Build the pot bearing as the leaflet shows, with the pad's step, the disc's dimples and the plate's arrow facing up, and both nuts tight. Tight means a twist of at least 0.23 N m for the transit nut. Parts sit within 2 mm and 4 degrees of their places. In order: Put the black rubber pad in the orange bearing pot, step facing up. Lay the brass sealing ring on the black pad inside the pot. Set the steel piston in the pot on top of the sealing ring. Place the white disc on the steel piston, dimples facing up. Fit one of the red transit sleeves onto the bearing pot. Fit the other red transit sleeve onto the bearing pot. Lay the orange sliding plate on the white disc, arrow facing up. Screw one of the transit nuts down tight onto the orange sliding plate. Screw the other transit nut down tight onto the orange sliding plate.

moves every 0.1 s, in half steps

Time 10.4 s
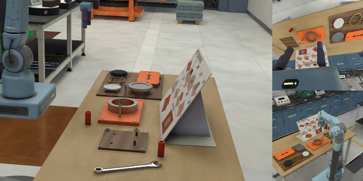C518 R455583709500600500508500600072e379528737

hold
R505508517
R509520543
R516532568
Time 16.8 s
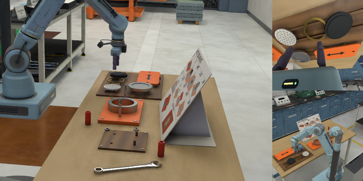C518 R483643782500600499514501599072e425543753

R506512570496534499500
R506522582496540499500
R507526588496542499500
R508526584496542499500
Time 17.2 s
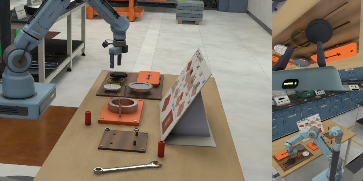C518 R485647797500600497539503592072e428548766

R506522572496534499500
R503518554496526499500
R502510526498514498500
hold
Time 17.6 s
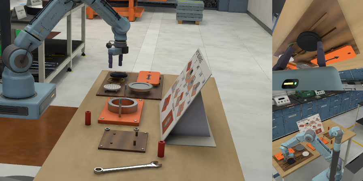C518 R486651809500600494557505582072e430554776

R500500500
hold
R500504500
R500520498502500502500
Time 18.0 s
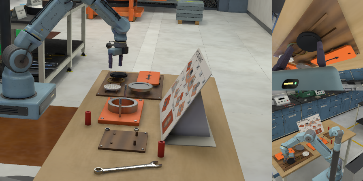C518 R486651809500600494557505582072e430554776

R499536496
R502534498
R500522500
R500516498
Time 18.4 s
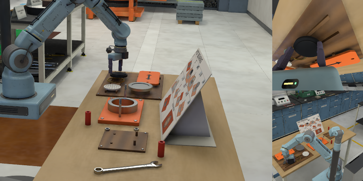C518 R485658808499600495557505582072e433556776

R500514498
hold
hold
R500500500500500500490
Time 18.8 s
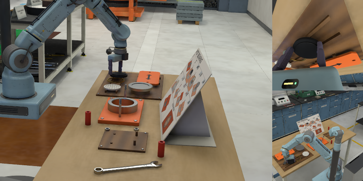C518 R486659808499600495557505582071e434557777

R500500500500500500492
hold
R500502500500500500493
hold
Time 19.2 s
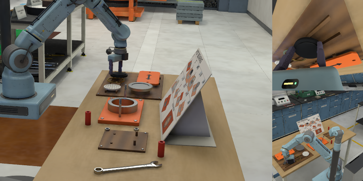C518 R486659808499600495557505582066e434557777

hold
R500500500500500500505
hold
hold
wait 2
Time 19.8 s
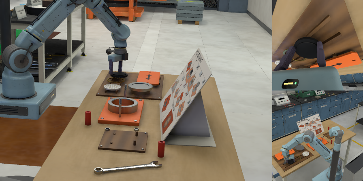C518 R486659808499600495557505582065e434557777

R501478494500498500506
R501454484502496500500
R501440457502494500500
R502442431500490500500
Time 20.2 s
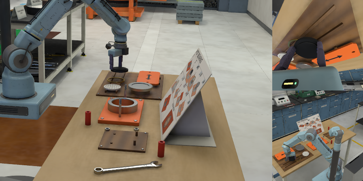C518 R486649801500600496553504584065e430552772

R504450414500488502500
R503456408500488502500
R504464406500490500500
R504468402500490500500
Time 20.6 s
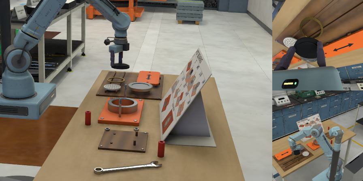C518 R486640781500600496546503589065e426545759

R503472400500488500500
R503476400500488502500
R503480400500490502500
R503482400502490500500
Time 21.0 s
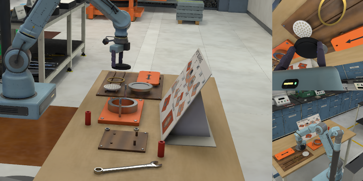C518 R487636760499600497538503593065e422541748

R503484398502490500500
R503486398500490500500
R503490400498488500500
R503492398500488500500
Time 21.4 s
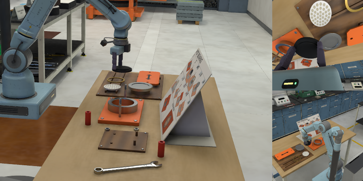C518 R488633737500600498529502596065e420539739

R503496400500490500500
R503500398500490500500
R503504398500488500500
R503508398500488500500
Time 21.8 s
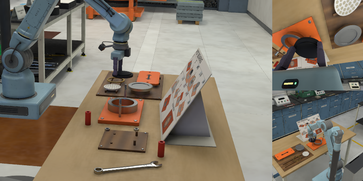C518 R489633715500600499521501598065e421540730

R501514400500490500500
R502520402502490500500
R503532408502490500500
R501546413500490500500
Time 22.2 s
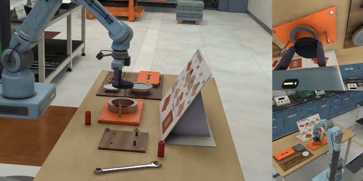C518 R489639694499600500513500599065e425544719

R502556439500490500500
R501556467500492500500
R500536486
R499510496
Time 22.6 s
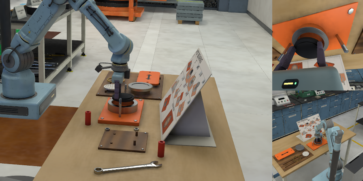C518 R489648687499600500508500600065e430550712

hold
hold
R501508504
R501516506
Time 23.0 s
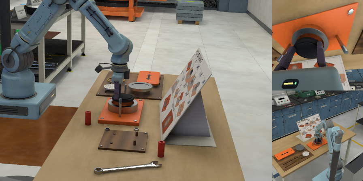C518 R489649688499600500509500600065e430550712

R501518504
R500514502
R500510502
R500510502
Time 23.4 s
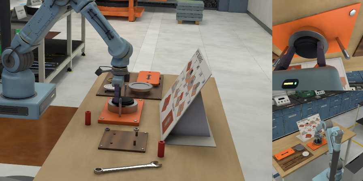C518 R490653688499600500509500600065e432551712

R500512500500498498500
R500512500
R500508500
hold
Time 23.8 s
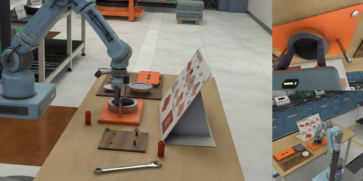C518 R489655688500600500508500600065e432552711

hold
R502502500500500500510
hold
hold
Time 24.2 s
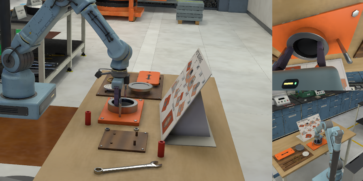C518 R490655688500600500508500600072e432552711

hold
hold
hold
R499476504500500500474
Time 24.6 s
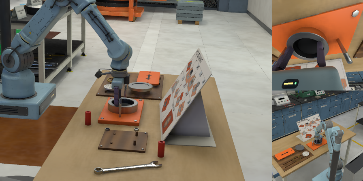C518 R490655688500600500508500600072e432552711

R498452513
R498438539
R497440567
R495456588
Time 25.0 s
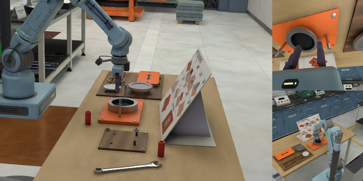C518 R489642699500600500508500600046e426546718

R495474600
R495490604
R494498607
R492504607
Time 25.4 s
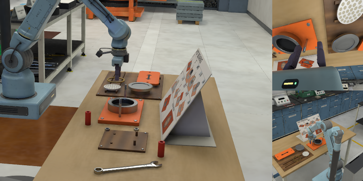C518 R487640722500600500508500600046e423542729

R494510607
R494514609
R493516605
R493518605
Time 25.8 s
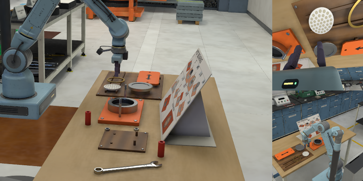C518 R486643745500600500508500600046e423541738

R493520605
R493524603e516510536
R493524603e517514538
R493526605e518516548
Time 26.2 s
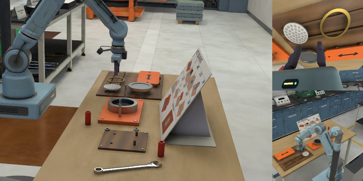C518 R484648768500600499508501600046e426543747

R493526601
R495524588
R495520568
R498510537
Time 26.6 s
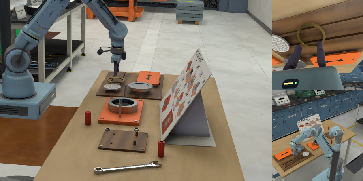C518 R483653784500600499508501600046e430547758

R500502512
R500500500
hold
R500504498
R498520498
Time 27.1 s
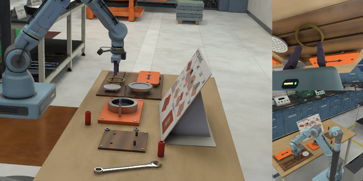C518 R483653785500600500508500600046e430548758

R498538500
R500538500
R500526500
R500516500
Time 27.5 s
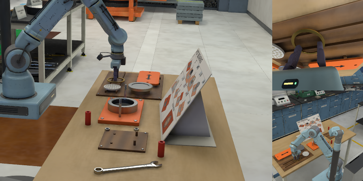C518 R483660785500600500508500600046e434551760

R500512500
hold
R500502500
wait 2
R500500500500500500511
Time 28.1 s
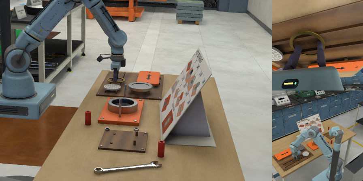C518 R483662785500600500508500600046e435551760

hold
hold
hold
hold
hold
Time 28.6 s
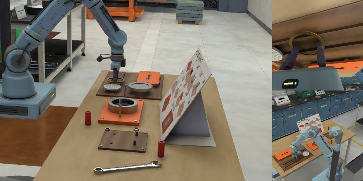C518 R483662785500600500508500600054e435551760

R501484484
R504468465
R508458440
R509456419
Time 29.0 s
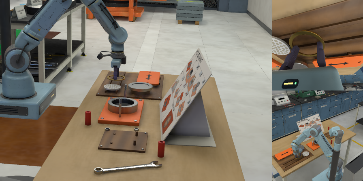C518 R484656778500600500508500600054e432548755

R511456407
R512458405
R512462405
R512464405
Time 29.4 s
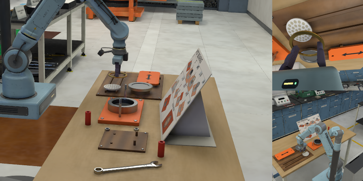C518 R486647757500600500508500600054e427543744

R511464401
R512468403
R511470401
R513472398
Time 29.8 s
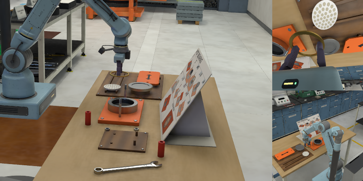C518 R489640736500600500508500600054e424542734

R511478401
R511482399
R511488399
R511494401
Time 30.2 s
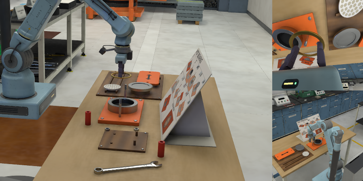C518 R491636716500600500508500600054e424543725

R513506396
R511520401
R510544415
R508562430
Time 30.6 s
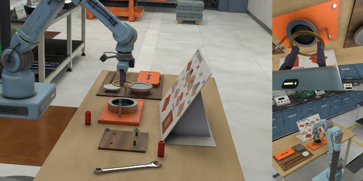C518 R494641693500600500508500600054e429548715

R504568455
R500564478
R501538494
hold
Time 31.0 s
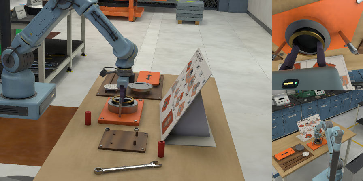C518 R495653686500600500508500600054e434554710

hold
hold
hold
R500508502
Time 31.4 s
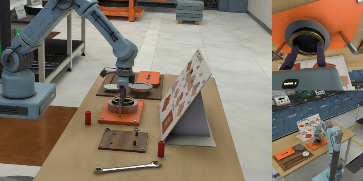C518 R495653686500600500508500600054e434554710

R500514502
R500514502
R500510500
R500510500
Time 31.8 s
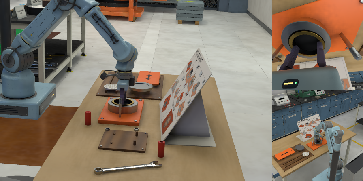C518 R495656686500600500508500600054e436555709

R500512500
R500514500
R500514500
hold
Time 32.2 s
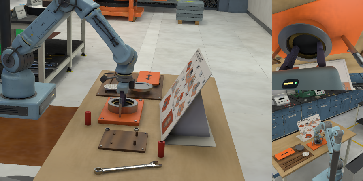C518 R495659686500600500508500600054e437557709

R500502500
hold
hold
R500502500500500500493
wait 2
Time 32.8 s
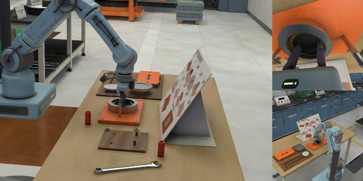C518 R495659686500600500508500600047e437557709

R500502500500500500503
hold
hold
hold
hold
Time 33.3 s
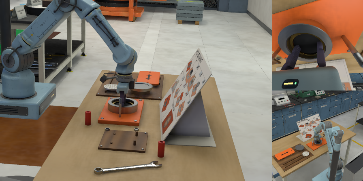C518 R495659686500600500508500600050e437557709

R500486498
R500468498
R501446504
R505434515
